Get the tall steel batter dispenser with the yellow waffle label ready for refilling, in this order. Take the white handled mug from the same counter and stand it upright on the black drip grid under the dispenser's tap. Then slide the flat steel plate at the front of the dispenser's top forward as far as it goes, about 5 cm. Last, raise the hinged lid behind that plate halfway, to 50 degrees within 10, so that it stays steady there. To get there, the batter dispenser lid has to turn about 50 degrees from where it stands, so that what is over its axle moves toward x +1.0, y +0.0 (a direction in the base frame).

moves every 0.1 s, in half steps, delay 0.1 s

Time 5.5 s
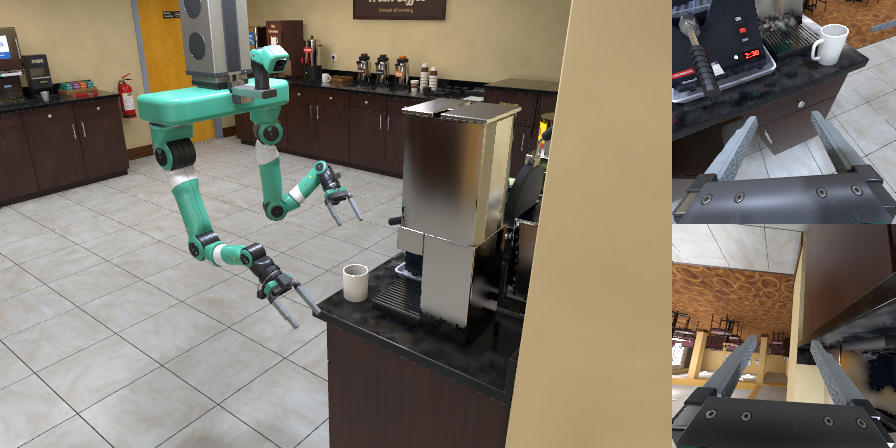C522 R478702565565554446564500577080e392676636 L511684699541559430414500449080e438680729

hold
hold
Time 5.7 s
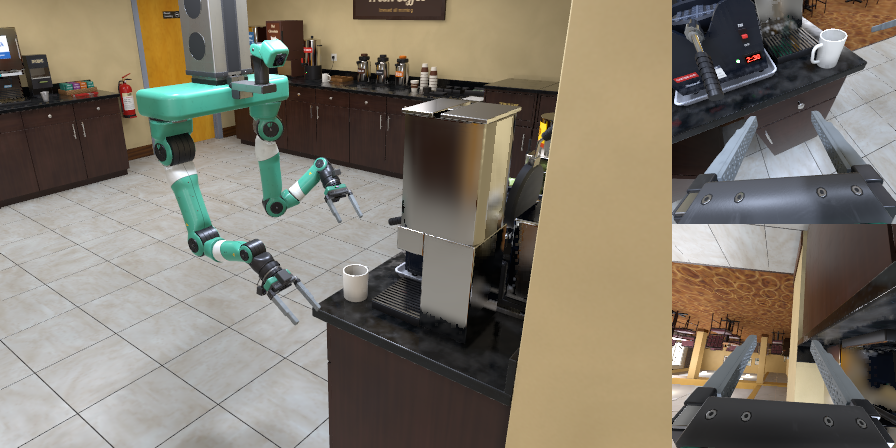C522 R478698565565554446564500577080e392672636 L511681699541559430414500449080e438676729

hold
B501499500
B504494500
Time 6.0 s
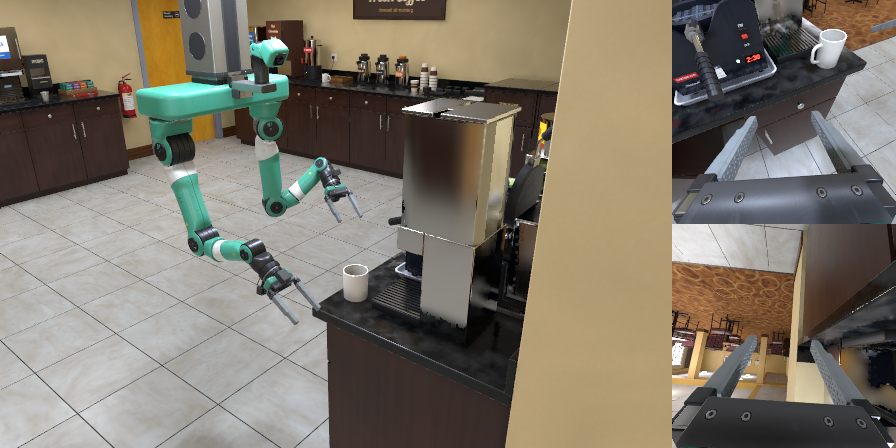C522 R478698565565554446564500577080e391672636 L511681699541559430414500449080e438676729

B510486500
B516476500
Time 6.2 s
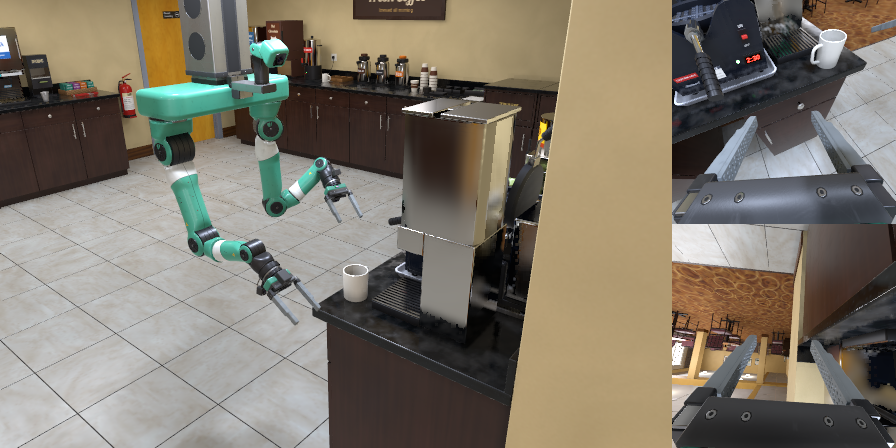C522 R478698564565554447564500577080e391672635 L511681698541559431414500449080e438676727

B522468500
B527461500
